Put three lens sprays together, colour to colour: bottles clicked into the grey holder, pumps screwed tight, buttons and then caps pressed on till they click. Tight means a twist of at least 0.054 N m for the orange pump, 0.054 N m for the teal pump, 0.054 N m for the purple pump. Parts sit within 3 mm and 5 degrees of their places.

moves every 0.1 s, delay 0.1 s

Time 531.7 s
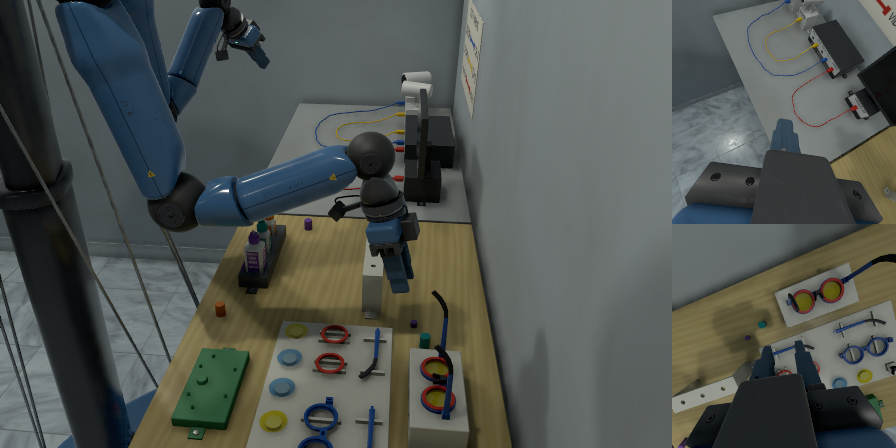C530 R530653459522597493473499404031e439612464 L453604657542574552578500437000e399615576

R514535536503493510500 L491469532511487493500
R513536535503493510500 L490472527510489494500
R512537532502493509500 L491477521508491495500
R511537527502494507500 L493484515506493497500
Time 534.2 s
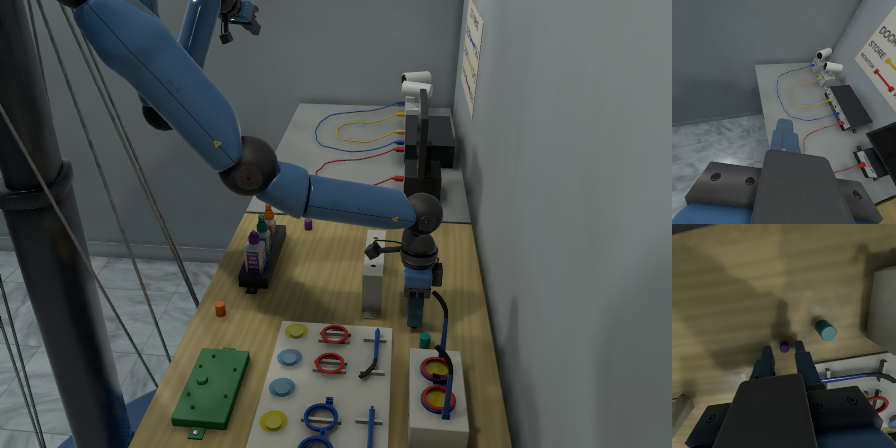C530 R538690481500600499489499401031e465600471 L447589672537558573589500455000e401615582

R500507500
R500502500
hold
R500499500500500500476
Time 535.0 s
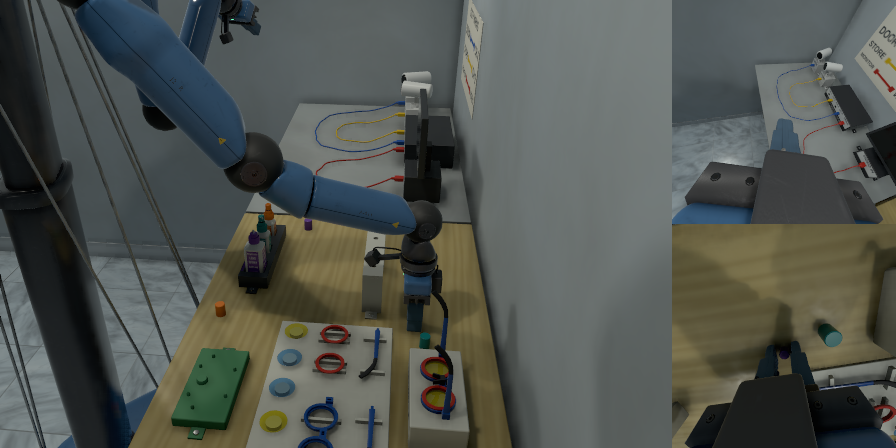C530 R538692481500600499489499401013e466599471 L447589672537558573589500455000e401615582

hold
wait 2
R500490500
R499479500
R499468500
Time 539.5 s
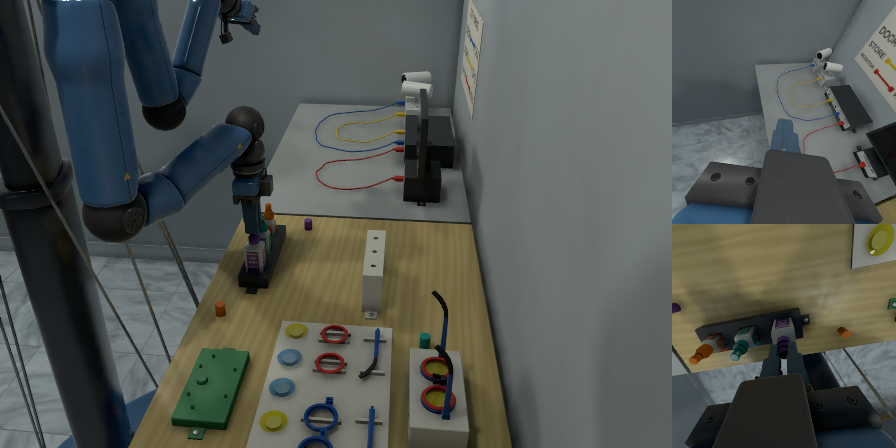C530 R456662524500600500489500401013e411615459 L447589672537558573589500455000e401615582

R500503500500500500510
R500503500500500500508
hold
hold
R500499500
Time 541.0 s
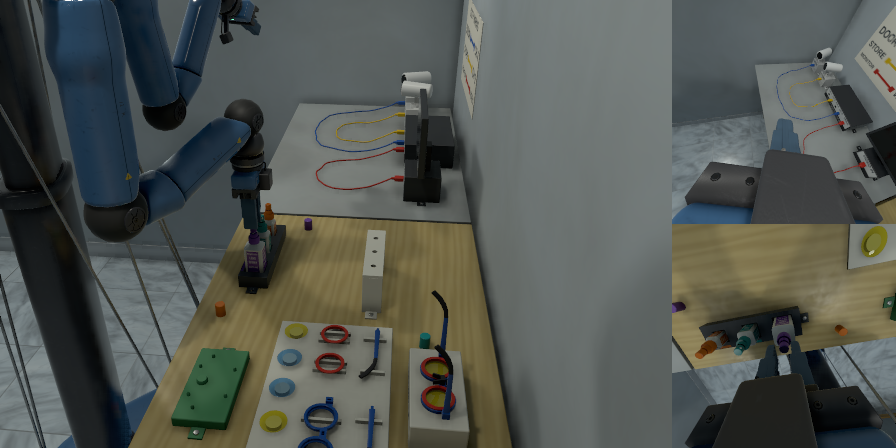C530 R456658524500600500489500401021e412615459 L447589672537558573589500455000e401615582

hold
hold
hold
R500501500
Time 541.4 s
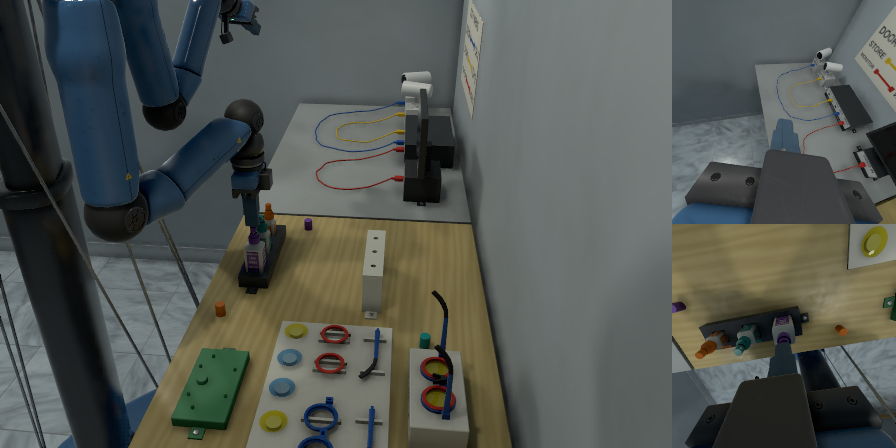C530 R456658524500600500489500401000e412615459 L447589672537558573589500455000e401615582

R500505500
R500510500
R500511500
R500515499
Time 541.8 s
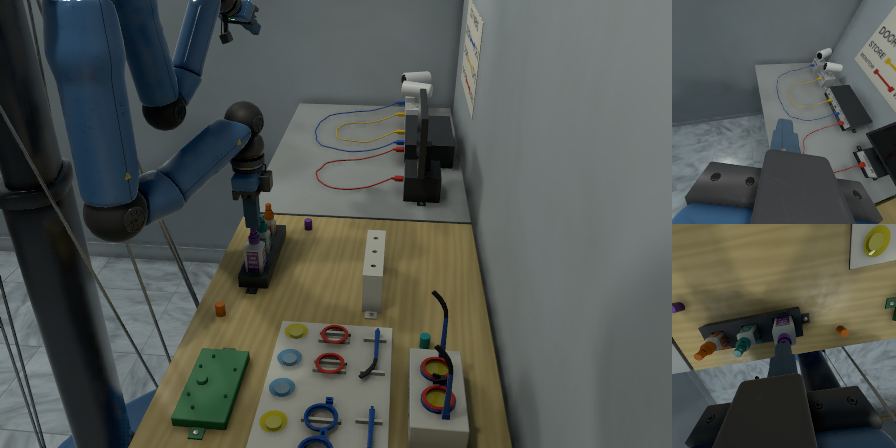C530 R456660524501600500489500401000e412615459 L447589672537558573589500455000e401615582

R500516499
R500515499499500501500
hold
hold
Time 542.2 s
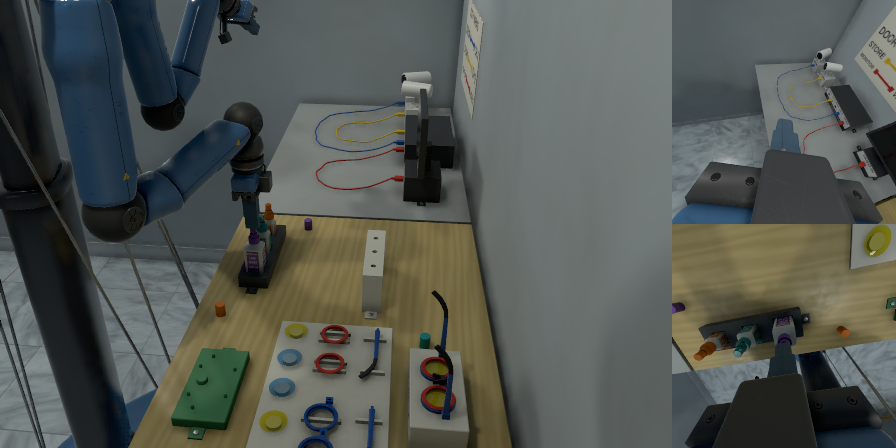C530 R456660524501600500489500401000e412615459 L447589672537558573589500455000e401615582

hold
hold
R500505499
R499496498499500501537
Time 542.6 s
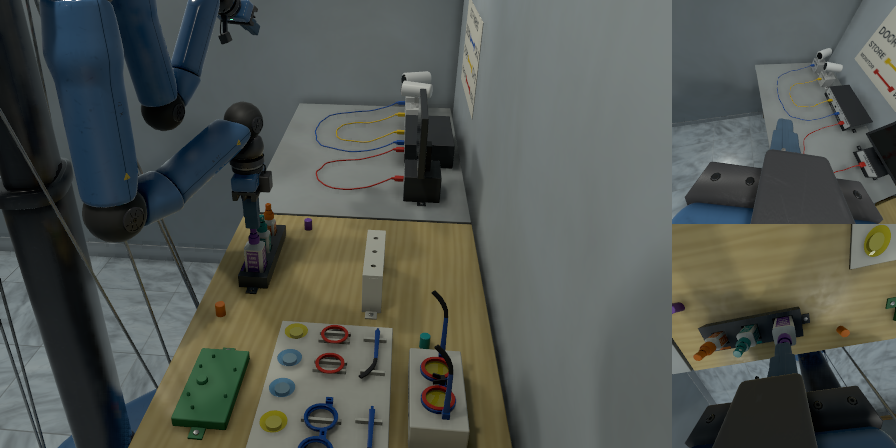C530 R456660524501600500489500401000e412616459 L447589672537558573589500455000e401615582

R498487494
R494482488
R488491475
R483503464
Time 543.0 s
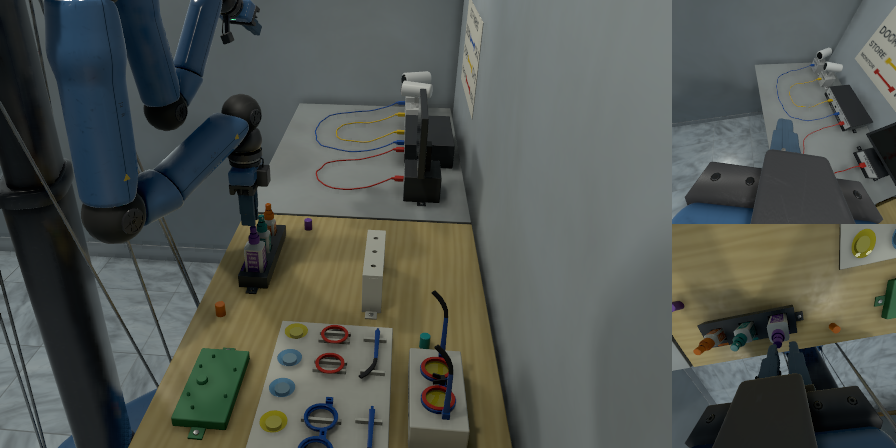C530 R454655518500600499489499401030e409615455 L447589672537558573589500455000e402615582

R481513458
R481519458
R482524460
R484528465
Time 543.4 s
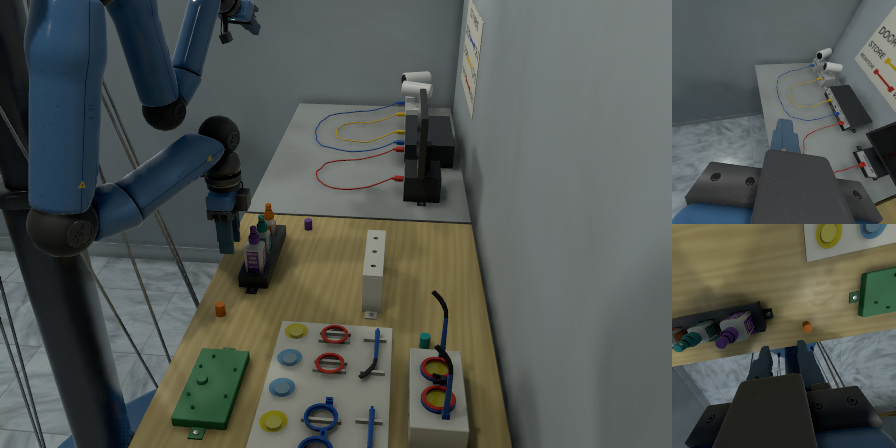C530 R445663500500600499489499401037e394610439 L447589672537558573589500455000e401615582

R488532474
R492533482
R495529490
R498522497
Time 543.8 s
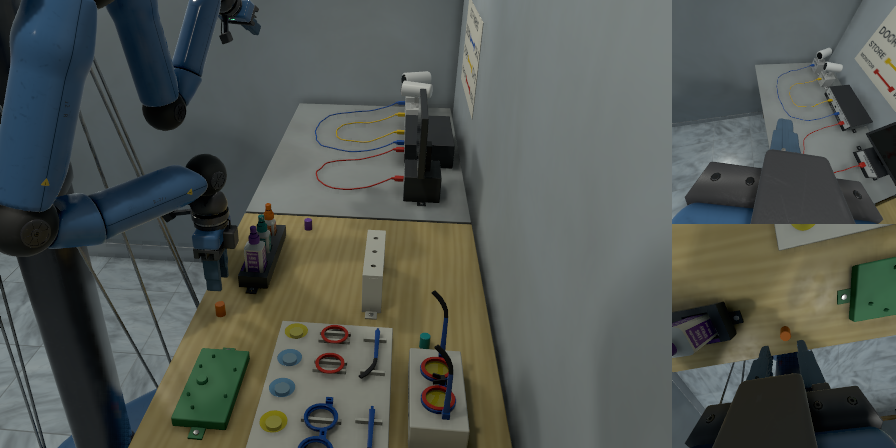C530 R441676491500600499489499401037e387606434 L447589672537558573589500455000e401615582

R500514500
R501508500
hold
hold
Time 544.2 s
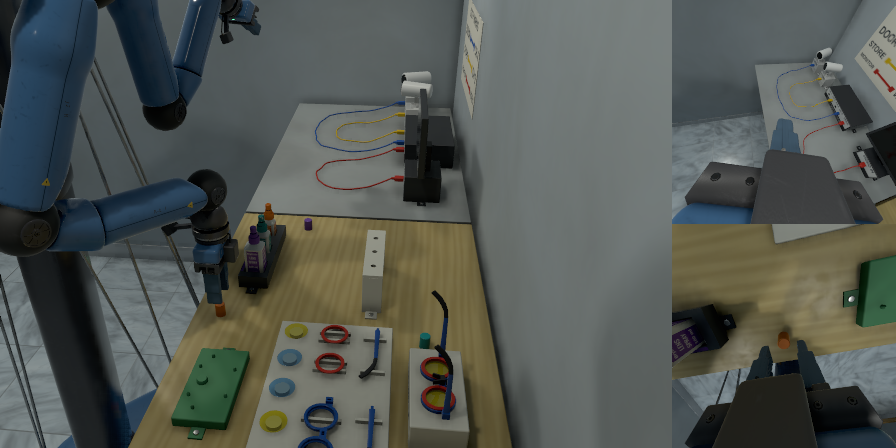C530 R441681491500600499489499401037e387606434 L447589672537558573589500455000e401615582

hold
hold
R500500500
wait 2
R500506500
R500513500
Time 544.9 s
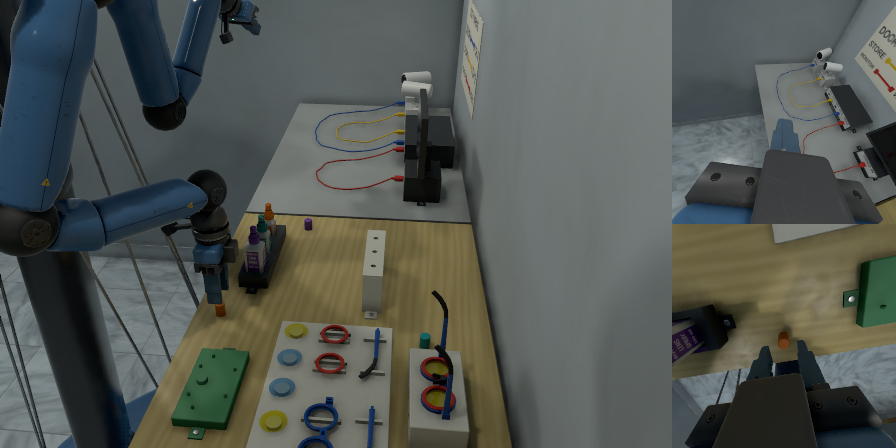C530 R441681491500600499489499401037e388606435 L447589672537558573589500455000e401615582

R500515500
R500514500
R500512500
R500509500
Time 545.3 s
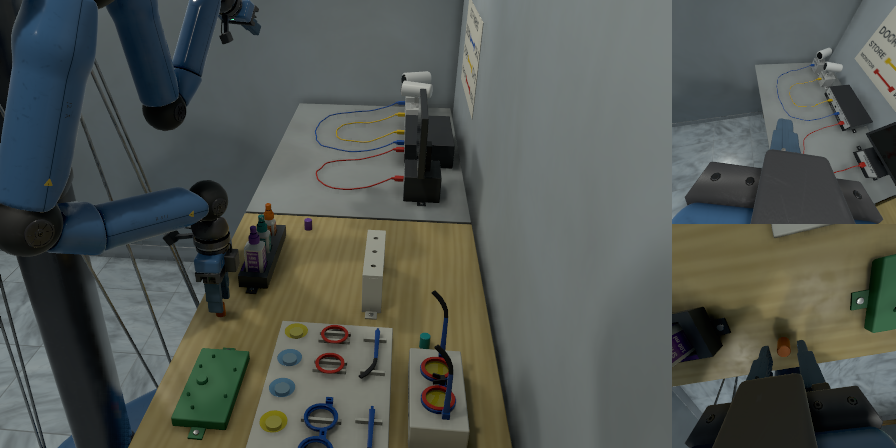C530 R441687491500600499489499401037e388607435 L447589672537558573589500455000e401615582

R500505500
hold
hold
R500499500500500500474
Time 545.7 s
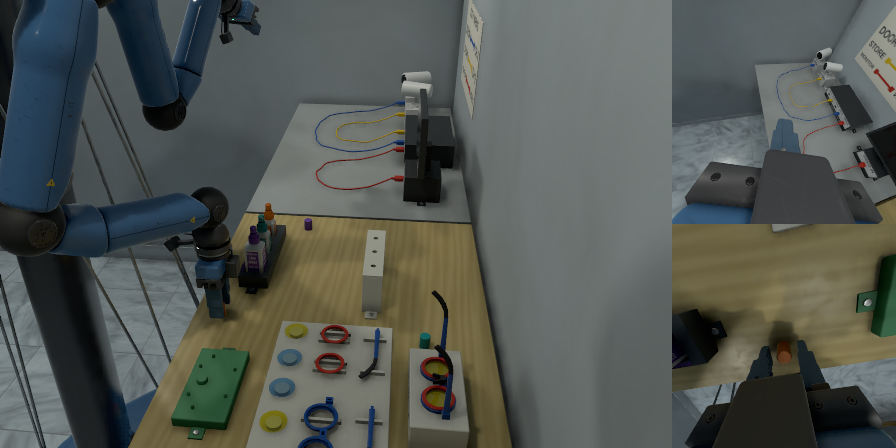C530 R441689491500600499489499401037e389607436 L447589672537558573589500455000e401615582

hold
R500500500
hold
hold
hold
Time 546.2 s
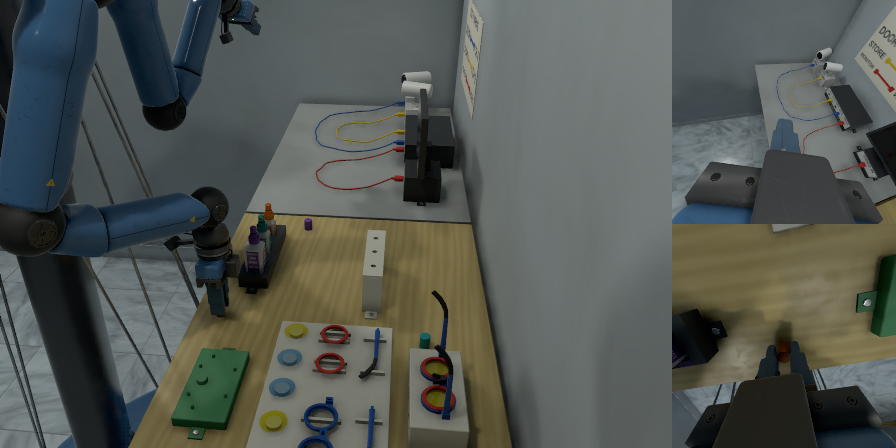C530 R441689491500600499489499401019e389607436 L447589672537558573589500455000e401615582

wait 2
R500490500
R500479500
R500466500
R500457500
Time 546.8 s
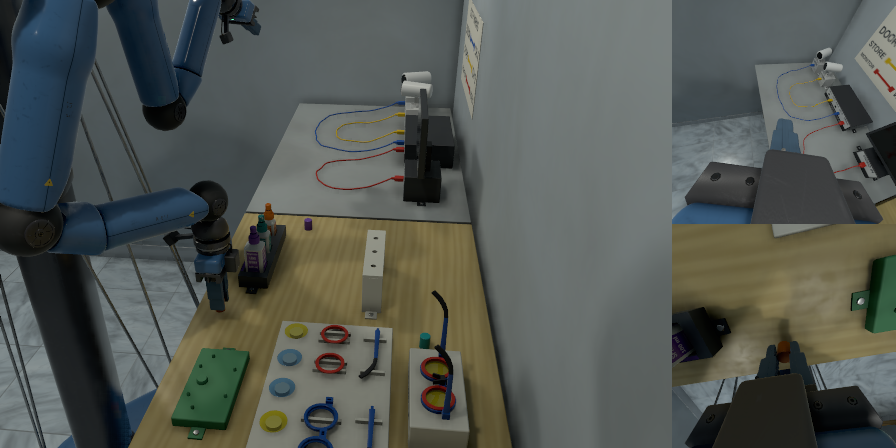C530 R441683491500600499489499401019e387606434 L447589672537558573589500455000e401615582

R500458502
R501462506
R504467515
R507472524
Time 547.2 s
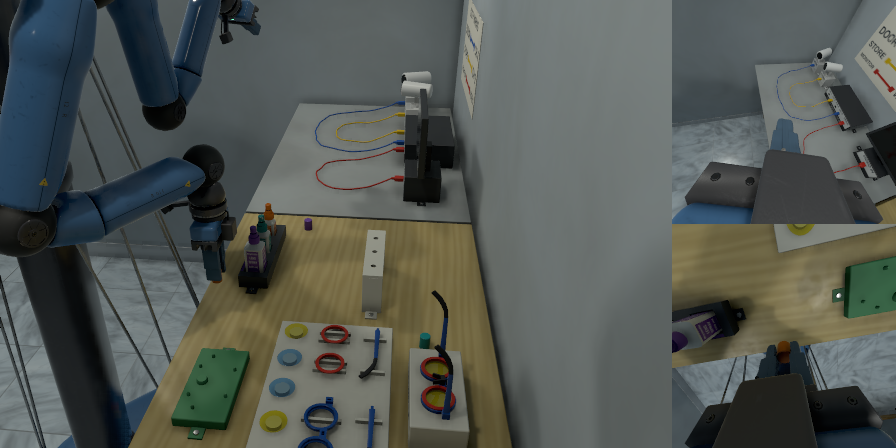C530 R441665493500600499488499401019e389607434 L447589672537558573589500455000e401615582

R510476535
R512480544
R513484548
R513487550
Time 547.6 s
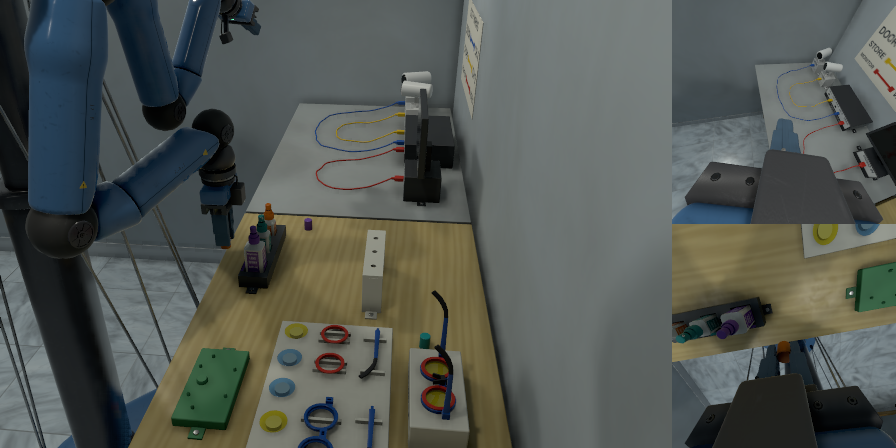C530 R446655509500600499489499401019e404614448 L447589672537558573589500455000e401615582

R513490551
R514491550501500500500
R514491550
R513492550
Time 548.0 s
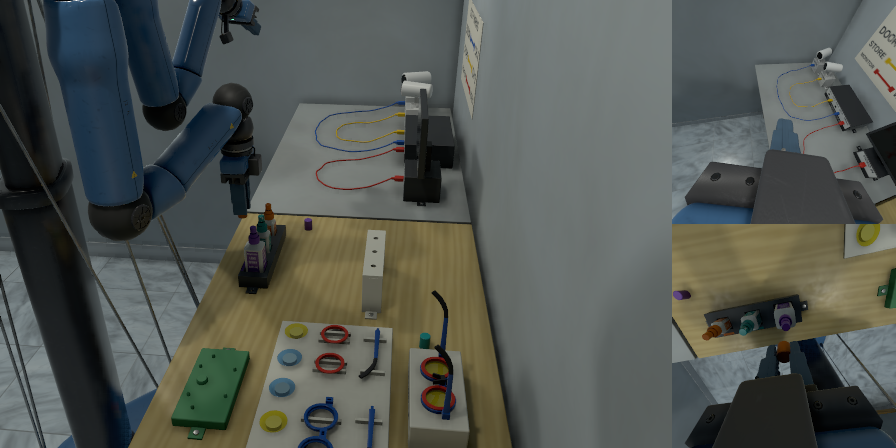C530 R452651532500600499489499401019e417616468 L447589672537558573589500455000e401615582

R513495549
R513499547
R511506540
R508513532
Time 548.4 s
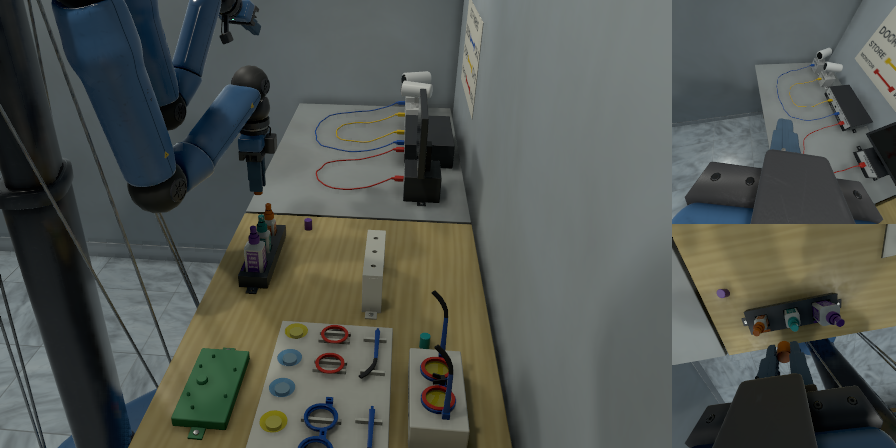C530 R458649553500600499488499401019e425612486 L447589672537558573589500455000e401615582

R505517520
R503518510
R501514503
R500509500
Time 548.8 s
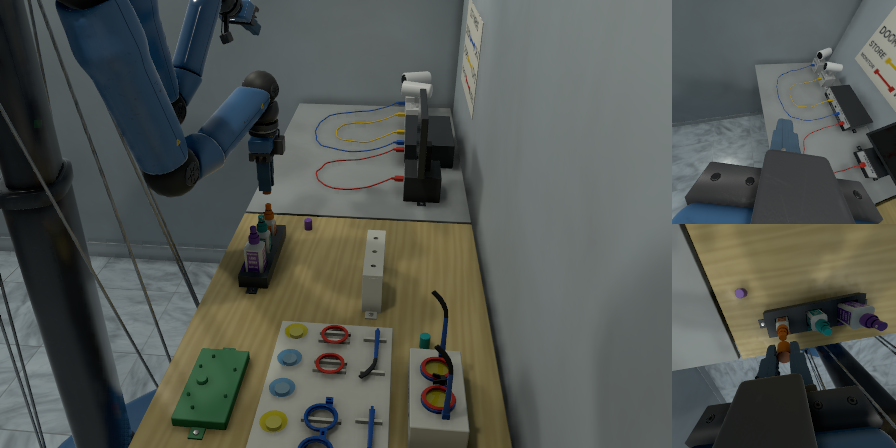C530 R460656561500600499489499401019e427611490 L447589672537558573589500455000e401615582

hold
hold
hold
hold
hold
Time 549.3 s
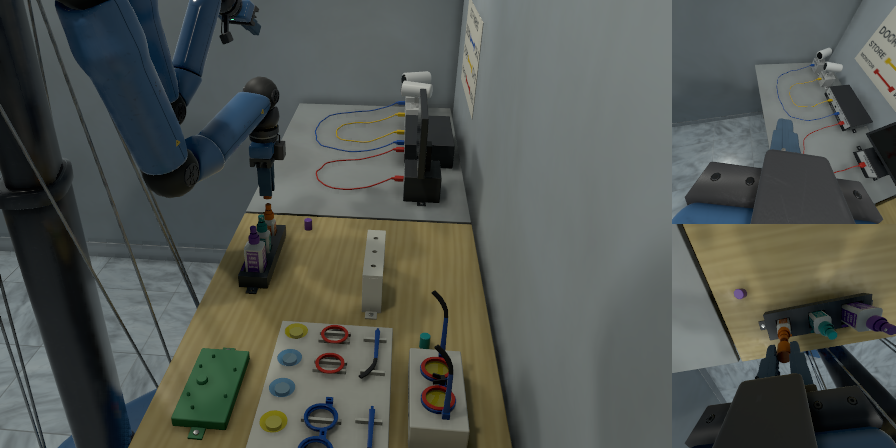C530 R460658561500600500489500401019e427611490 L447589672537558573589500455000e401615582

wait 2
R500510499
R500519499
R500519500
R500515501
